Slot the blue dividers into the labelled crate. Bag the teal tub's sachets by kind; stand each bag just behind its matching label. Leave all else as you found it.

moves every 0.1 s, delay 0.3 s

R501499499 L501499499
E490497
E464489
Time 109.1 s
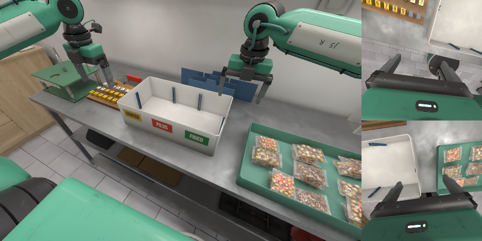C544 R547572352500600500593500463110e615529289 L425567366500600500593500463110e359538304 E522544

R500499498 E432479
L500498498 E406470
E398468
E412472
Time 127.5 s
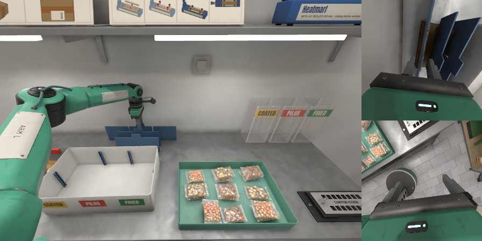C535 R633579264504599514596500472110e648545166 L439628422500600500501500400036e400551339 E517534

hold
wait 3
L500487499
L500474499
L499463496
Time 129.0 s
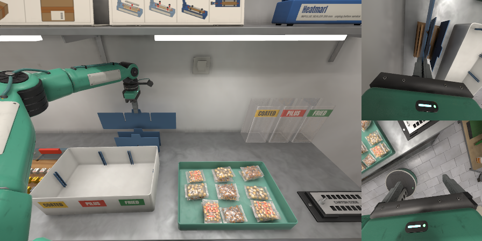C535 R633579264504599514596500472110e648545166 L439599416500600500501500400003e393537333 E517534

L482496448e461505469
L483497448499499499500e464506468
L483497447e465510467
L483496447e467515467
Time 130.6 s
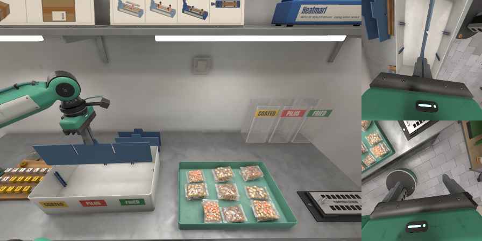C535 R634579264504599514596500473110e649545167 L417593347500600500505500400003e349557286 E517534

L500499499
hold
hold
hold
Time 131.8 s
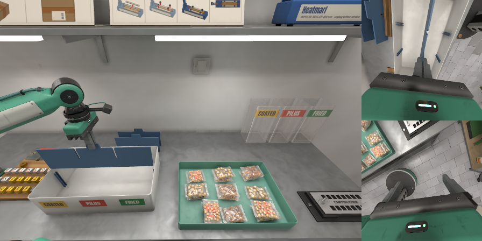C535 R633579264504599514596500472110e649545167 L418598346500600499504499400003e349557286 E517534

L500510499
L499508499500500501500
L499505499
L500504499
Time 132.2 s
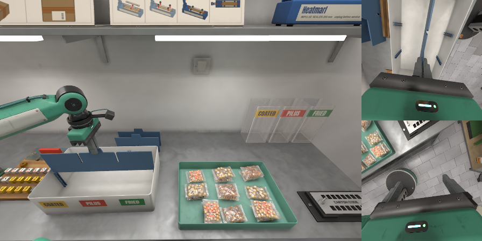C535 R633579264504599514596500473110e649545167 L418604346500600499504499400003e349558285 E517534

hold
L499502499
hold
hold
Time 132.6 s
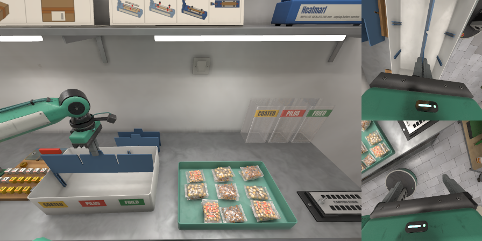C535 R633579264504599514596500473110e648545167 L418606346497600499504499400003e348558286 E517534

hold
L500499499500500499500
L501497500500500500500
hold
L501497500
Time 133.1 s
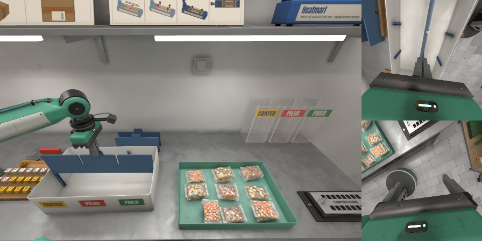C535 R633579264504599514596500472110e648545167 L418606346497600499504499400003e349558286 E517534

hold
hold
hold
hold
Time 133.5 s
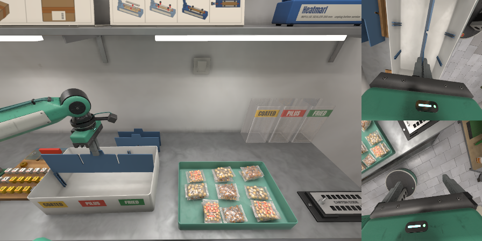C535 R633579264504599514596500473110e649545167 L419605347498600499504499400003e349558286 E517534

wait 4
L499499499
L499500499
L499501499501501499500
L499502499
L498502498500500499500
L498501499500500499500
L499500499
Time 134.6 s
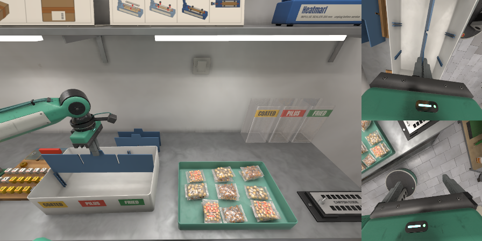C535 R633579264504599514596500473110e649545167 L418606347498600500503500400003e349558286 E517534

hold
hold
L499513499
L499526499
L499534499
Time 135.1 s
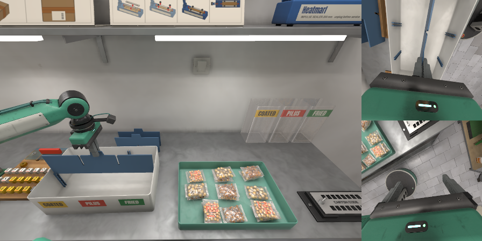C535 R633579264504599514596500472110e649545167 L418607347499600500503500400003e348559285 E517534

L499534499
L499531499
L499526498
L500518498
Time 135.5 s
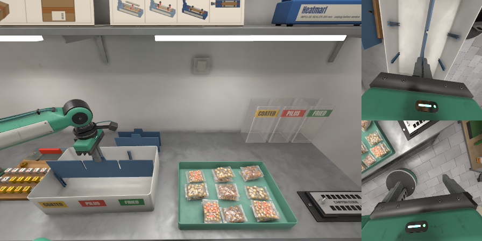C535 R633579264504599514596500473110e649545167 L418616347499600499503500400003e348560285 E517534

L500512499
hold
L498502499500499501533
hold
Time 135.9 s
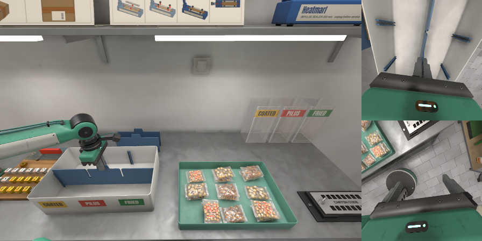C535 R633579264504599514596500473110e649545167 L418628346500600500503500400003e348561285 E517534

L499500499500500501500
L500499499
hold
hold
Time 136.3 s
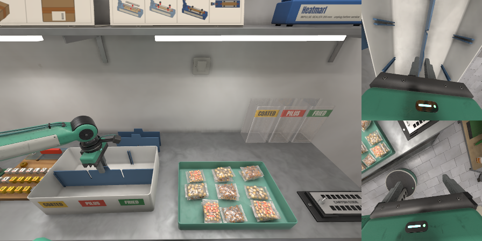C535 R633579264504599514596500472110e649545167 L417630347500600500504500400026e348561285 E517534

hold
hold
L500486499
L500472500
L501467506
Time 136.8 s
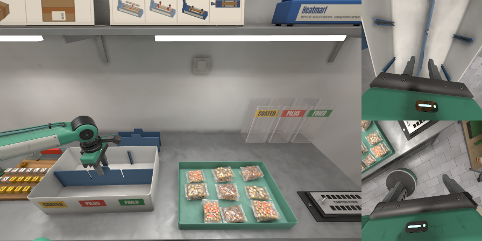C535 R633579264504599514596500473110e649545167 L418630346500600500504500400036e348561285 E517534

L502470514
L505479530
L507488544500501500500
L508493550
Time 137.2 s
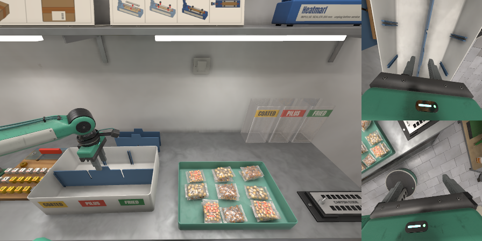C534 R633579264504599514596500473110e649545167 L418621348500600500504500400036e348560285 E517534

L508494551e524480537
L507494551
L507494551501501500500
L508496550
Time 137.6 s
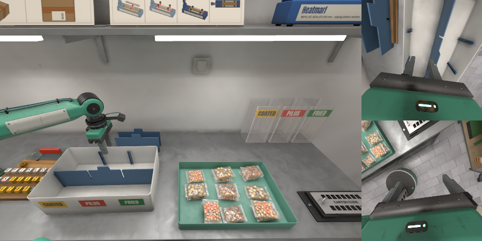C535 R633579264504599514596500473110e649545167 L420615364500600499503499400036e355554298 E517534

L508498551
L507501550e534492533
L506504546501501500500
L505505537
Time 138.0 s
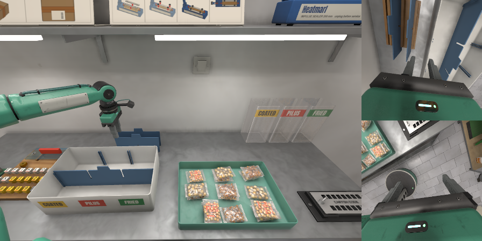C535 R633579264504599514596500472110e648545167 L424612386500600499502499400036e366547313 E517534

L503506525
L501503513
hold
hold
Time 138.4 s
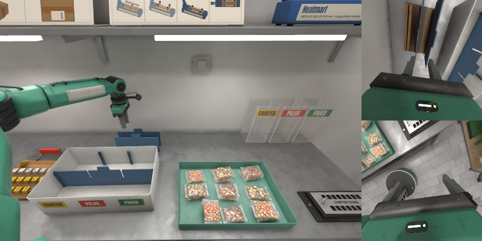C535 R633579264504599514596500472110e648545166 L426614406500600499501499400036e379546325 E517534

hold
hold
hold
L515508499
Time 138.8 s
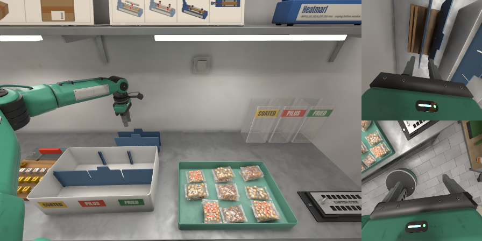C535 R633579264504599514596500472110e648545166 L427615409500600500501500400036e382547328 E517534

L529517498
L529521498e517504512
L518520499
L510518499
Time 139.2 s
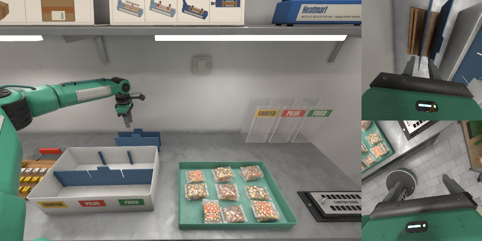C535 R633579264504599514596500472110e649545167 L431618409500600500501500400036e383547329 E517534

L506516499
L503509499
L501502499
hold
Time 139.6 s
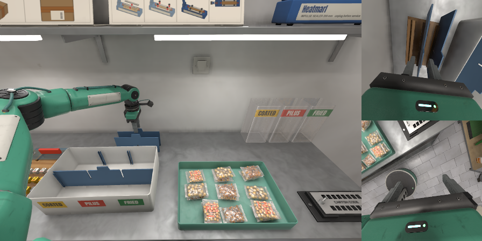C535 R633579264504599514596500472110e648545167 L438626409500600500501500400036e388549332 E517534

L499499499500500500464
hold
hold
hold
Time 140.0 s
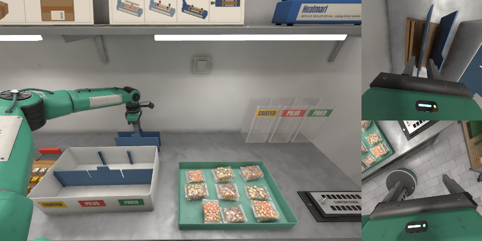C535 R633579264504599514596500472110e648545166 L439628409500600500501500400032e388550333 E517534

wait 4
L500488499
L500475499
L500464499e500486498
L499459498e501482498
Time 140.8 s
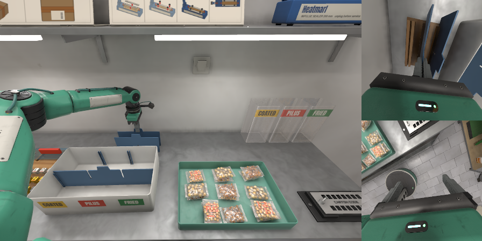C535 R633579264504599514596500473110e648545167 L439628409500600500501500400002e388550333 E517534

L499453499e501482497
L500450499500499500500e502482497
L500455499500494500500e503484498
L500465497500487500500e502488498
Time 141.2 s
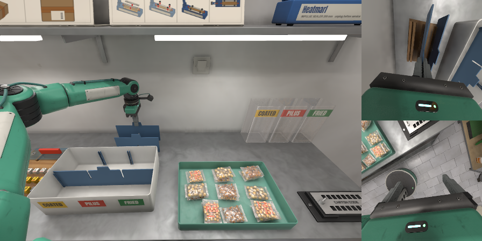C535 R633579264504599514596500472110e648545166 L439615409500600500501500400002e388545331 E517534

L499475493500483500500e499489496
L498481488500482500500
L498487481500482500500
L498493475500482500500
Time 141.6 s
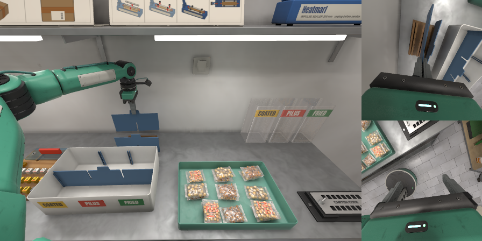C535 R633579264504599514596500472110e648545167 L439597409500600500510500401002e387538330 E517534

L497496472500482500500
L497498471499482499500
L498497471499482499500
L498497471499482500500e485498486
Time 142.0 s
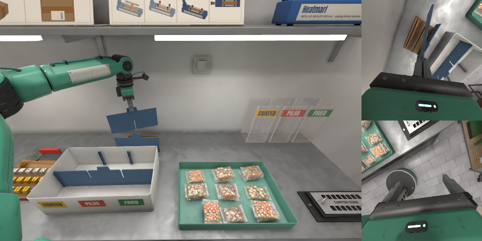C535 R633579264504599514596500473110e648545166 L439591402500600501537501407002e383536326 E517534

L498497471500482500500e486497486
L498497470500482500500
L497497471499482500500
L497497471499482500500
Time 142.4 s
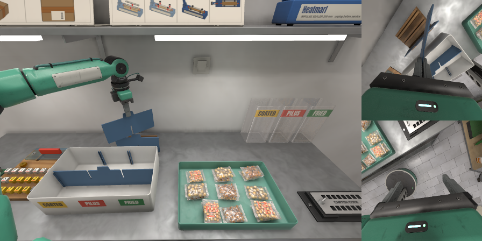C535 R633579264504599514596500473110e648545167 L438590390500600500560500420002e375536319 E517534

L498498471500482499500
L498497471500482500500
L497497471500482500500e488501486
L497497471500482500500
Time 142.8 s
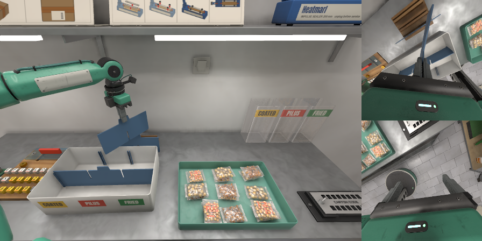C535 R633579264504599514596500473110e648545167 L437589378500600500579500439002e369537313 E517534

L498497471499483499500
L498498471499482500500
L498498471500482500500
L498497471500482500500
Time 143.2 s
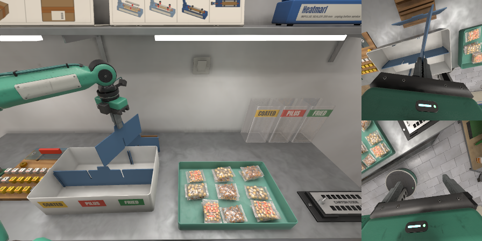C535 R633579264504599514596500473110e648545167 L436589366500600501593501463002e363538306 E517534

L498499473499483499500
L498502476499484500500
L498507485500490500500
L499512493
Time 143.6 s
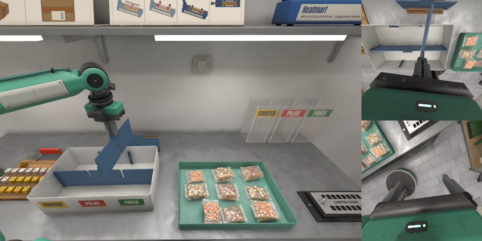C535 R633579264504599514596500473110e648545167 L436588353500600501599500489002e358542301 E517534

L500514497
L500513499
L499508499
L499502499
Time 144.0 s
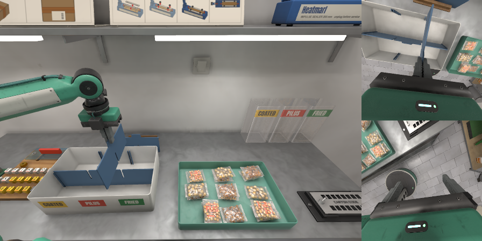C535 R633579264504599514596500473110e649545167 L435591347500600500600500504002e356545298 E517534

hold
hold
hold
hold
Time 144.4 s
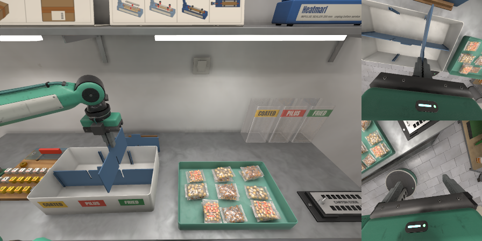C535 R633579264504599514596500472110e649545167 L435595347500600500600500504002e356546298 E517534

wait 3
L500503499e500498500
L500508499e500498500
L499512499
L499513499
L499513499
L500513499
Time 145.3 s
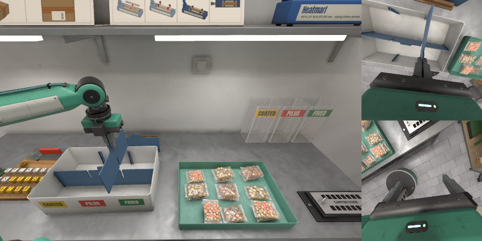C535 R633579264504599514596500473110e648545167 L435597347500600500600500504002e356546298 E517534

L500511499
L500508499
L500505499
L500503499
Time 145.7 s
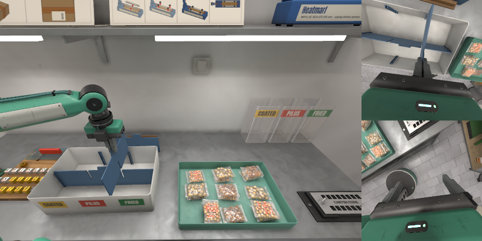C535 R633579264504599514596500473110e648545167 L435603347500600500600500504002e355548298 E517534

L499502499
hold
hold
hold
